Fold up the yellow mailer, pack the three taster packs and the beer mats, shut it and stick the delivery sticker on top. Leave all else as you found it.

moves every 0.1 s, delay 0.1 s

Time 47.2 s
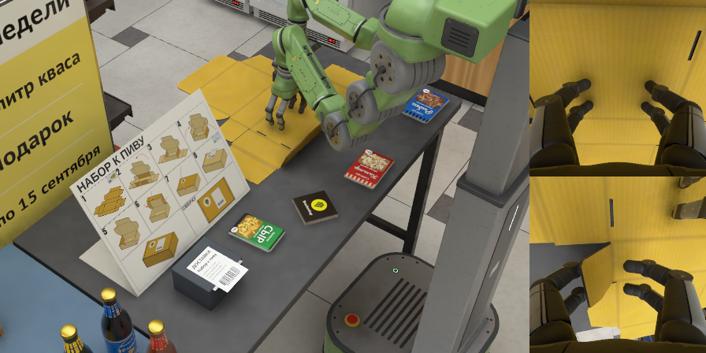C544 R517817684491599489438486423030t519467632i518514631m482514631r482467631e584761646 L514821641499600501437500422075t518545646i518454646m482454647r482546646e549777574

R497505503506500495500i500495500m500495500 Li500487501r500499502
R497504503506500496500i500495500m500495500
R498505502505500496500i500495500m500495500
R499505502503500497500i500499499m500498499r500502500
Rt500504500i500496497m500496497r500507498 Lm500501500
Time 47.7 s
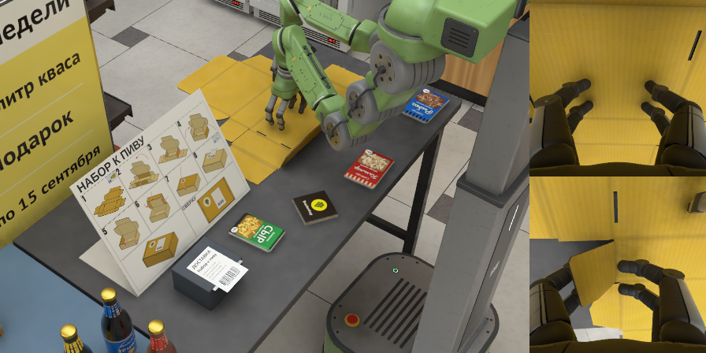C544 R517819685499600499438499422023t519467632i518506631m482506631r482467631e581760645 L514822641499600501437500422075t518545646i518454646m482454647r482546646e549777574

Rt500507499i500493495m500493495r500511497 Lr500500502
R499502501t500507498i500493495m500493495r500511496
Rt500504498i500494497m500494497r500509497
Rt500508497i500491498m500491498r500512497 Li500486501
Rt500508498i500491499m500492499
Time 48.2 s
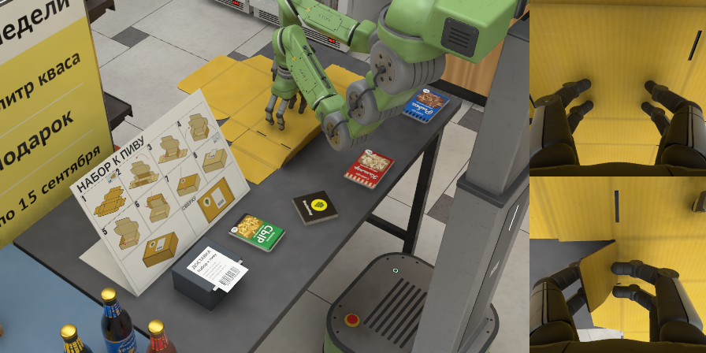C544 R517820685500600500438500422007t518475630i518498625m482498625r482478628e581760645 L514821641499600501437500422075t518545646i518454646m482454647r482546646e549777574

Rt500507498r500509498
Rm500494498r500510497
hold
R499502502i500494497 L499501502500500500500r500501502
hold
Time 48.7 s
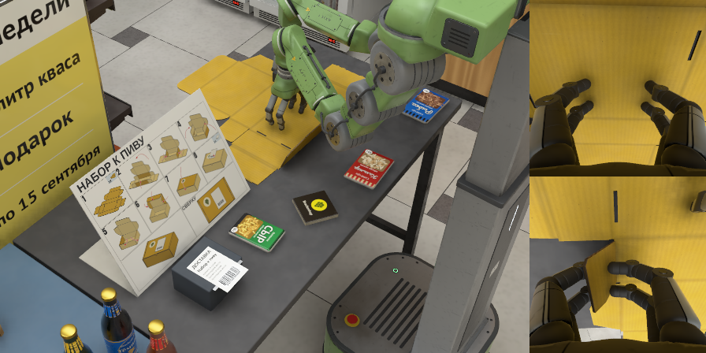C544 R517819685499600500438500422001t519479630i518496627m482496627r482479630e581760645 L514821641500600501437501422077t518545646i518453647m482454647r482545647e548777574

Li500498499
Li500509499r500499500
Li500511499
Lt500501501i500508500
Lr500499499
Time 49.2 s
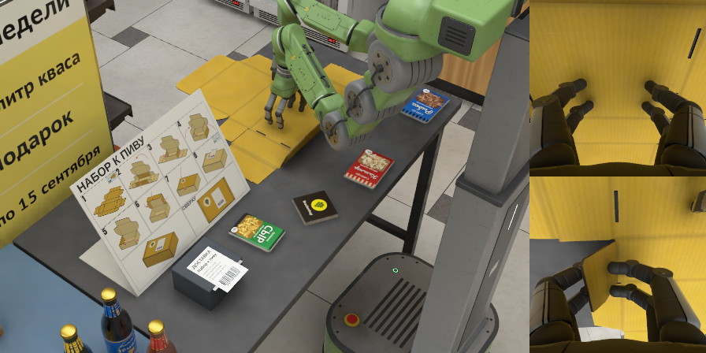C544 R516819686500600500438500422001t519479630i518495627m482496627r482479630e581760645 L513821642499600501437500422078t518545646i518451647m482454647r482547647e549777574

Li500502500
R503502498 L502504498500500499500i500502500
R504503496 L503511496
R505504495 L505517494499500499500i500502500
R505504496 L505518494499500498500t500499500m500499500
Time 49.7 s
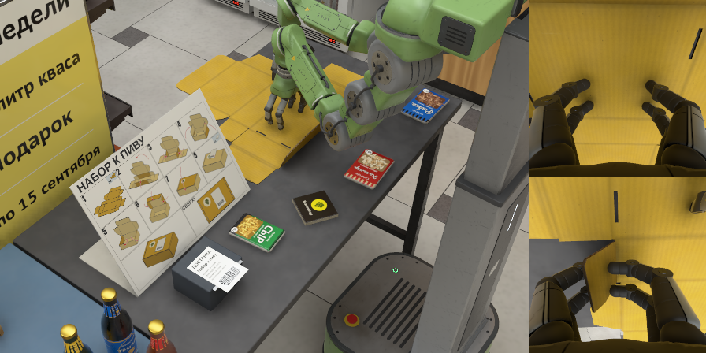C544 R516819685499600500438500422001t519479630i518495627m482495627r482479630e582761644 L514822642499600501437500422078t518547647i518453646m482454646r482547646e549777574

L504518494i500502501m500499500r500498501
Lr500497501
hold
Li500502502m500499501
R502504497501500500500 Lt501498500r500497502
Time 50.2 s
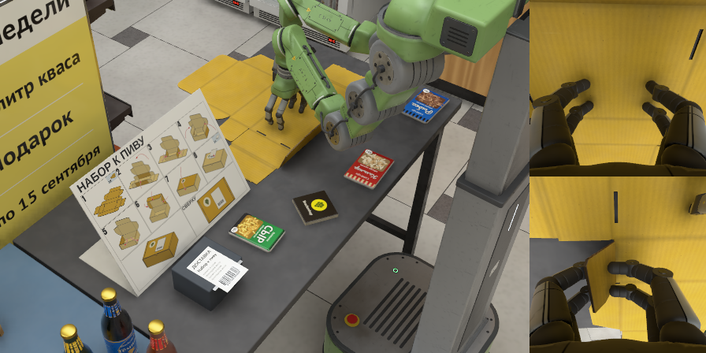C544 R517819685499600500438500422001t518479630i518496627m482495627r482479630e582761644 L514822641499600501437500423078t518547646i518453646m482454646r482547646e549777574

R503502496504500504500 Li500503502
R505500495507500509500 Lr500496502
R507499495509500512500 Lt500498501
R508499494510500514500t500505498i500494496m500494495r500511495 Lt500498501m500499501
R508499493511500515500
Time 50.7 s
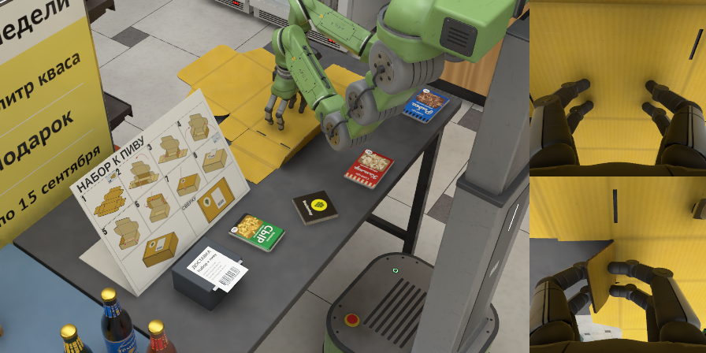C544 R518817684482597514438500422000t518479630i518496627m482495628r482479630e593771636 L514822641499600501437501423077t519546647i518453646m482454647r482547646e549777574

R509499493511500514500 Li500504502r500496502
R510498492508500509500 Lt500497500
R512497490504500505500
R513496489501501502500
R514496488500502500500 Lr500495502
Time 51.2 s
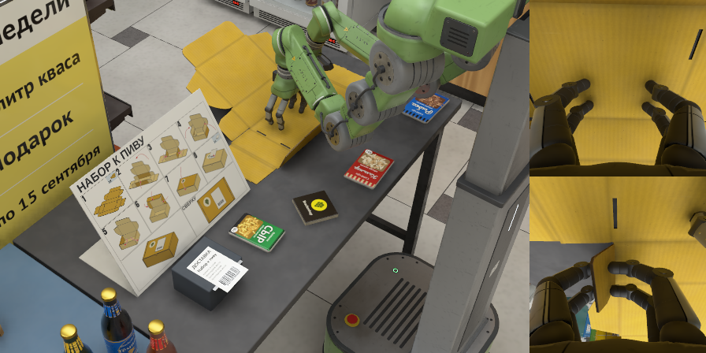C544 R522814680468591526438500422000t519480630i518496628m482496628r482480630e606778628 L514822641500600502436501423077t519546647i518453647m482454647r482547646e549777574

R514497487500503499500
R515498486499505499500
R515500486498507499500 Li500505502m500499500
R514502486498508498500r500507497
R513504486498509497500 Lr500495503
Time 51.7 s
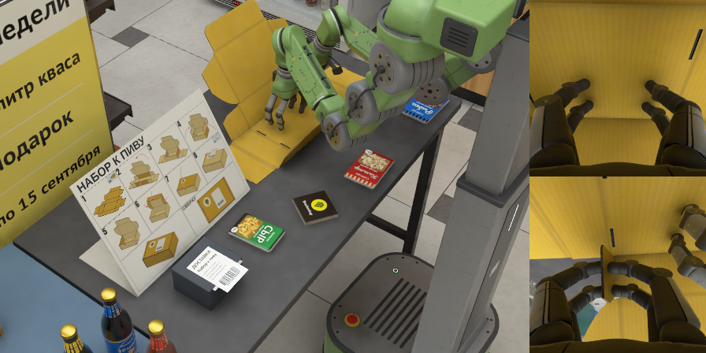C544 R529812673471592527431500427000t519479631i518495627m482498629r482482629e612780623 L514821641499600502436501423077t519546647i518453647m482454647r482547646e549777574

R512506487498510497500m500490493
R510506489497510497500 Li500506502
R508508491495509496500 Lt500500501i500506501
R504513495493507495500 L503519495t500502500m500501500
R500519499491506493500 Lr500494502
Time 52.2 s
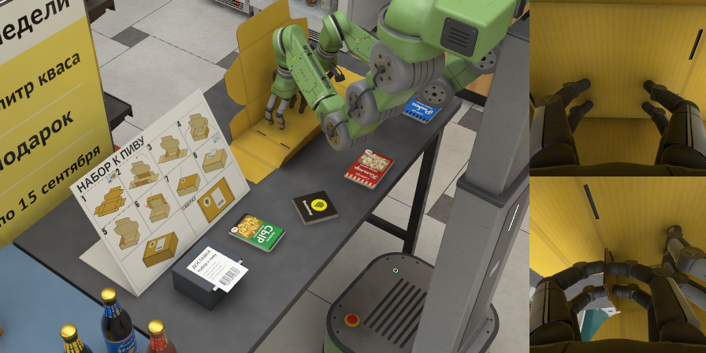C544 R533815668479595525422500438000t519478631i518494626m482498628r482482628e612779622 L514821641499600502436501423074t519544647i518454647m482454647r482547647e549777574

R499524503490504492500
R498526505490502492500i500496498r500506498
R498526506490501492500
R499526504491501493500
R500524503
